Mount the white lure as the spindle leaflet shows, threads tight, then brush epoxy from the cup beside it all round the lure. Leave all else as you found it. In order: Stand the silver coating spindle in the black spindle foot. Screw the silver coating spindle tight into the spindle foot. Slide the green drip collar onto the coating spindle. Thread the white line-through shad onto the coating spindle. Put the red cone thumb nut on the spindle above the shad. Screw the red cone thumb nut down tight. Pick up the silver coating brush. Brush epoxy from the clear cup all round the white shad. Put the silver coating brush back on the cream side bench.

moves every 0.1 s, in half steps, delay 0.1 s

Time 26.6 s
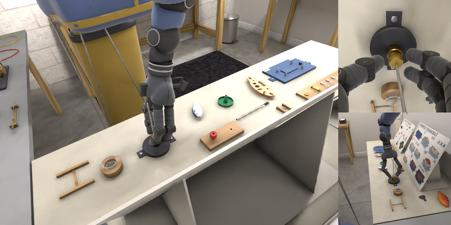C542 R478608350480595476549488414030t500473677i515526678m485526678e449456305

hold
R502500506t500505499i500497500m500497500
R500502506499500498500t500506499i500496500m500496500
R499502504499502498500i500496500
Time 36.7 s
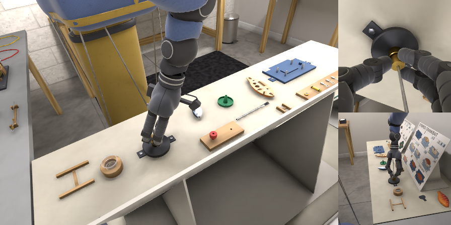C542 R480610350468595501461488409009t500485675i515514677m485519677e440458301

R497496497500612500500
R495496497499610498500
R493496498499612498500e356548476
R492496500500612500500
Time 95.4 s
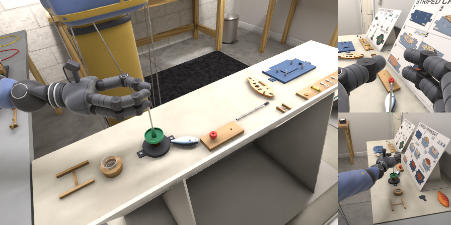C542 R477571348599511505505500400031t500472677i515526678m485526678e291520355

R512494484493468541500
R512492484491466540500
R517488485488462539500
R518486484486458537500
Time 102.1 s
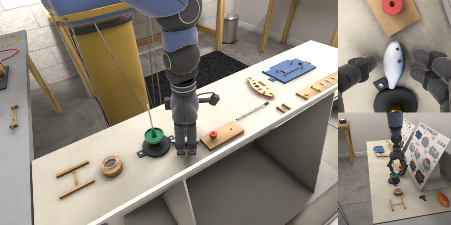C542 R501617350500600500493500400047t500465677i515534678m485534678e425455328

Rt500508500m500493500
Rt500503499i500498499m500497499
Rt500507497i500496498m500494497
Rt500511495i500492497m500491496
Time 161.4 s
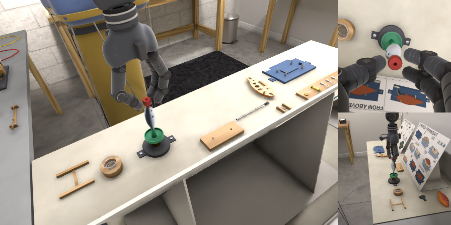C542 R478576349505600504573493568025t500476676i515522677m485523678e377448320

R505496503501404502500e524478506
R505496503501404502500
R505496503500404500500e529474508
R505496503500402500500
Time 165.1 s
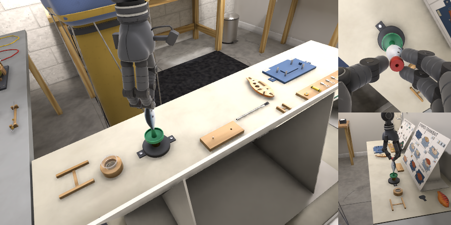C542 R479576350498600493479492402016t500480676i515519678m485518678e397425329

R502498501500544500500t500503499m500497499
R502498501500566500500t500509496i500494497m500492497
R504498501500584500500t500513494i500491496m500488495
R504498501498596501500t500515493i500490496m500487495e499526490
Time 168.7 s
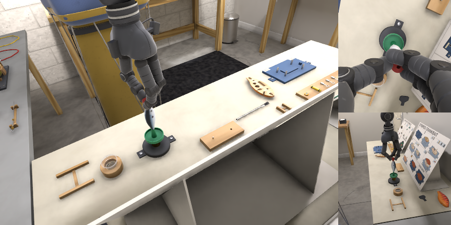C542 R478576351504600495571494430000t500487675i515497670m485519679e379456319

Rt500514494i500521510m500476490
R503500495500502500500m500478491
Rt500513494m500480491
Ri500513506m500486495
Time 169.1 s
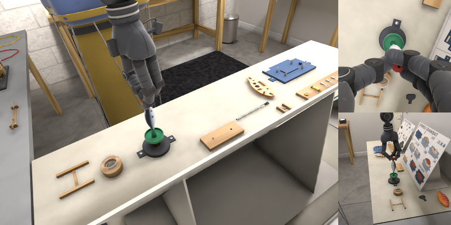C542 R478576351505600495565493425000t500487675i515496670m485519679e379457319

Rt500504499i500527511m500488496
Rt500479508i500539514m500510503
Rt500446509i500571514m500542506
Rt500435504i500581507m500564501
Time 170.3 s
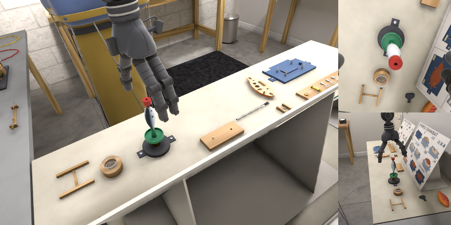C542 R478574350505600495565493424151t500412677i515586678m485585678e380453320

R568480529501434502500t500508500i500489500m500489500e563476509
R593500534501414502500t500506500i500489500m500489500e586494509
R600508536501406504500t500505500i500489500m500489500e597498512
R598514537501404504500t500506500i500489500m500489500e600500517
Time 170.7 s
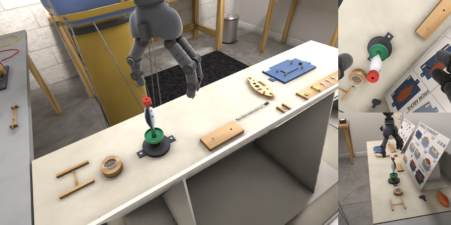C542 R491569354505600497590494458122t500425677i515570679m485570678e393445322

R596516537501406502500t500507500i500489500m500489500e600500522
R591520537500408500500t500508500i500489500m500489500e596502525
R591524535500410500500t500509500i500489500m500489500e594520523
R586530534498410501500t500509500i500489499m500489498
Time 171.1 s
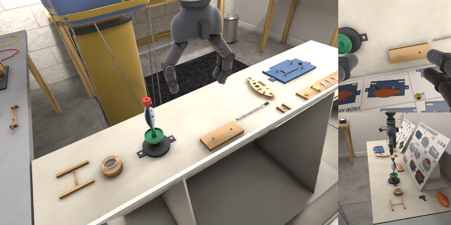C542 R514574363503600501594497535098t500435677i515555678m485555678e416444327

R589538535498408501500t500509499i500488493m500488492
R591544535498404501500t500509500i500488488m500488487e607508547
R586550534498406501500t500509500i500487484m500488485e604506552
R582554533498404499500t500511494i500489488m500489489e601512555
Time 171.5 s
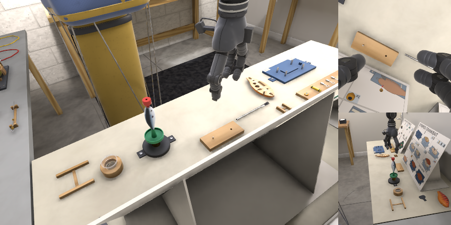C542 R533584369500600502550498587071t500446677i515539669m485539668e438447335

R578560532498404499500t500512490i500490494m500490495e597518558
R573564529496406499500t500512485i500491498m500491498e594522561
R567562525497412497500t500512487i500489499m500489499e585524559
R553554520497426497500t500510492i500495500m500495500e561538541
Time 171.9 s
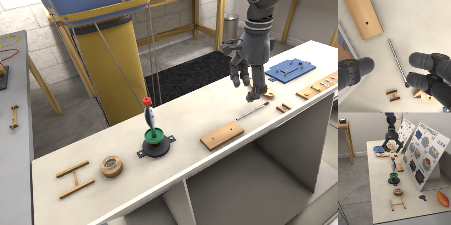C542 R549597376499600501482499598042t500462664i515526660m485526660e460450348

R537540514498446499500t500507497i500495500m500495500e531558514
R520526511499468498500t500505499e513552501
R505508503499488498500t500505500e501528496
R501498502t500508500
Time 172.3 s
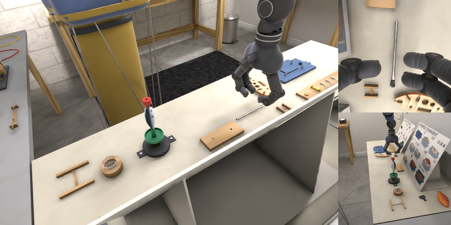C542 R556605378499600500449499586027t500471658i515520660m485520660e469458354

Rt500506500
Rt500501500
R499512502t500502499i500497499m500497499
R498534501499498498500t500501500i500499500m500499500
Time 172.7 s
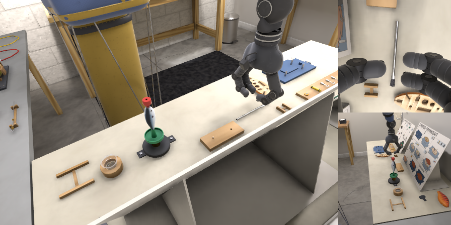C542 R557605378500600500449500586021t500477658i515520660m485520660e468459353

R498548501t500505499i500497499m500497499
R498552501t500501500i500501500m500501500
R498544501e501552496
R497534503t500499501i500502501m500502501e496552493
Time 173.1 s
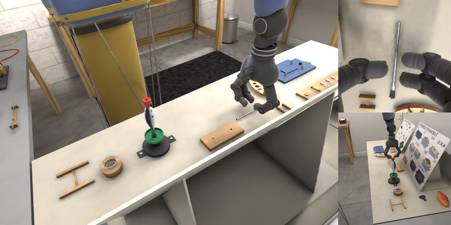C542 R556616378500600500449500586016t500480658i515518659m485518659e469466353

R498522501
R499518502e499528498
R501512502e502520499
R499506502e502512499
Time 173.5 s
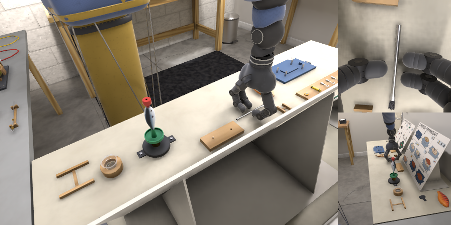C542 R556621378500600500449500586018t500479659i515519660m485520660e468473352

Re502504499
hold
Rt500502500i500499500m500499500
Rt500506500i500495500m500495500
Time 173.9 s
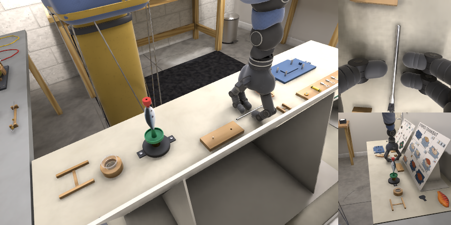C542 R556622378500600500449500586018t500479659i515519660m485520660e468474352

R501498502
Rt500504500i500495500m500495500
Rt500503500i500495500m500495500
Rt500503500i500495500m500495500
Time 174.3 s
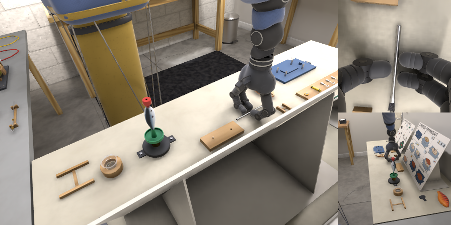C542 R556621378500600500449500586008t500484659i515515660m485515660e468474352

Rt500504500i500495500m500495500
Rt500504500i500495500m500495500
Rt500504500
R501492502t500500499i500499499m500499499
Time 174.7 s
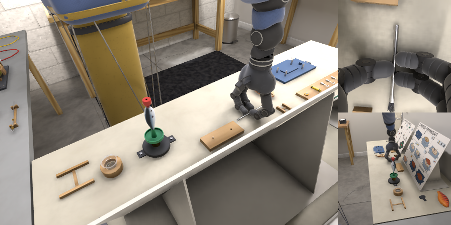C542 R556621378500600500449500586000t500488660i515509661m485509661e468474352

R501486502t500502497i500498498m500498498
R499478502t500503497
R499474502i500497499m500497499
R491464496498510501500t500504498
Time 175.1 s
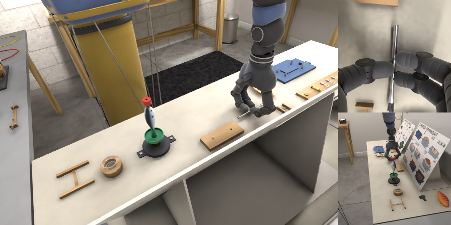C542 R556618378501600500449500586000t500487659i515509660m485509660e468473352

R477452486499524502500
R456434471499544504500i500497498m500497498
R436424458500560506500
R424420451498570509500e431470453
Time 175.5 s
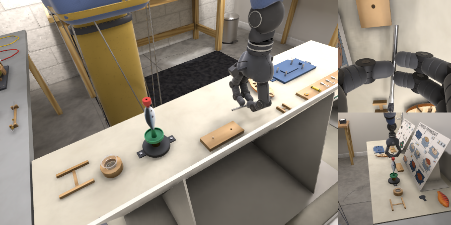C542 R551609374499600499465501594000t500488659i515509661m485509661e462467347

R415420449501576510500e425468455
R412424452503578510500
R405428452503578510500e410476453
R403434452505576511500e415452464
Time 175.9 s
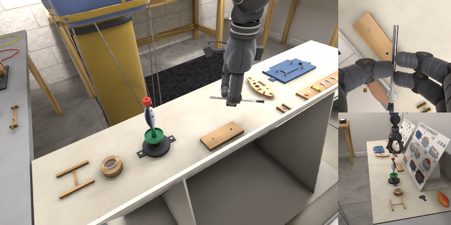C542 R531591362493600502525500597000t500487659i515509660m485509660e444460336

R400440453508574514500e415446470
R396446455514572519500e416448476
R392450458523568523500e416468476
R390456456532564526500e412476477
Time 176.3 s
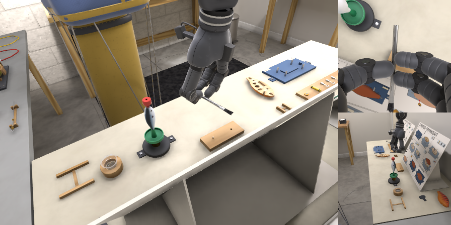C542 R509579352487598514571499570000t500487659i515509660m485509660e424449329

R384464456538564525500e399498472
R385476462541562522500e386518470
R383486469542558517500e369540468
R387498476541556511500e355558472
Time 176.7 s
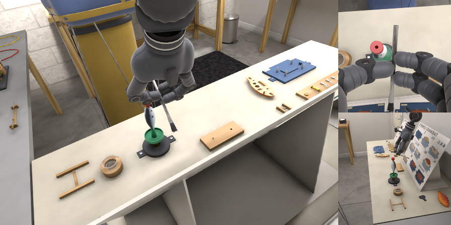C542 R485572344486588546595499531000t500487659i515509660m485509660e400447323

R396512486539550506500
R402522492538548504500
R415540501537546500500
R424560511536548496500
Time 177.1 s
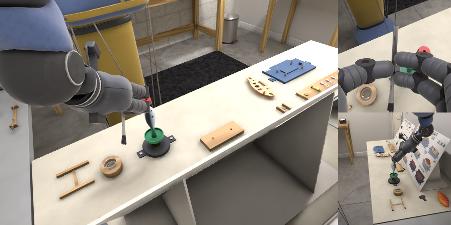C542 R464574341505572570600499494000t500487659i515509660m485509660e368461319

R441566519531544493500
R460558522525536493500e392594524
R480540518517524493500e433564519
R495518512509512495500e470530511
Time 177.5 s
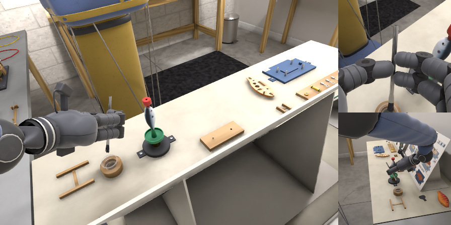C542 R453586345528555578594500466000t500487659i515509660m485509660e339483322

Re492510502
hold
hold
R502520499t500505497
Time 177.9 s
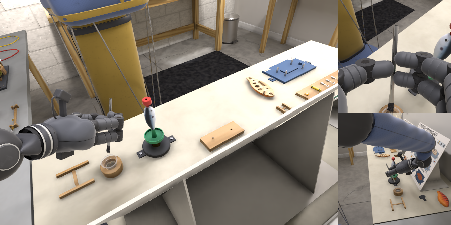C542 R453588345531553579593499463000t500487659i515509660m485509660e335487324

R503540497499502502500t500508495i500495497m500495497
R502546493t500510494i500493496m500493496
R499538488500500500500
R494536487
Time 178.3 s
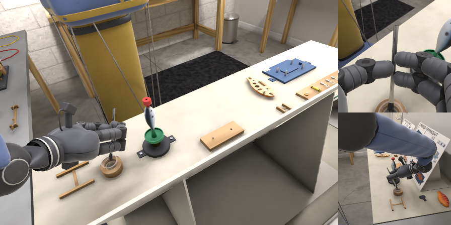C542 R453596343532553579593500463000t500488659i515509660m485509660e338490323

R494530487
R495516495
R496504501
R501498504
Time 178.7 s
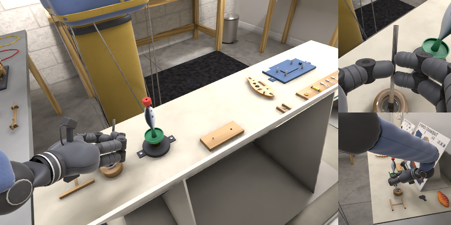C542 R452601341532553579593500463000t500488659i515509660m485509660e340493323

R505496503
R507484509
R507470517
R505462519
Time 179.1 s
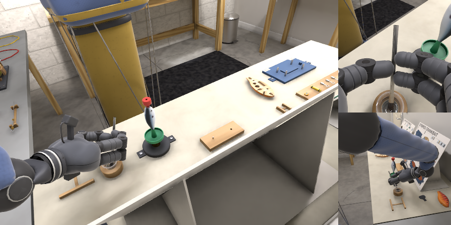C542 R453600342532553579593500463000t500488659i515509660m485509660e340493323

R508456521498500501500e490480501
R512440520491502505500e482464503
R518422520481504507500
R534412526461510517500
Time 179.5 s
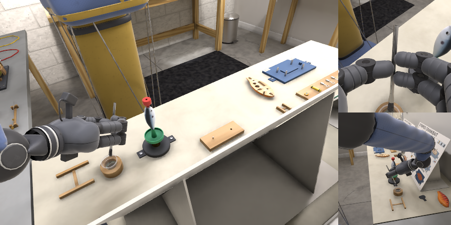C542 R455589345531557576592500462000t500488659i515509660m485509660e336488324

R551406533443514526500
R563416538440516529500e544412488
R567434539446514530500e585426478
R567450539450512529500e616438476
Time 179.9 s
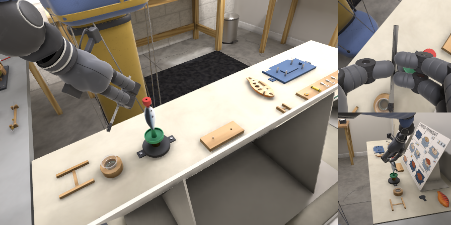C542 R465573351524586545588500452000t500488659i515509660m485509660e337473323

R564464536455510525500
R561480533463510523500
R555492532469508521500
R555494534470508519500
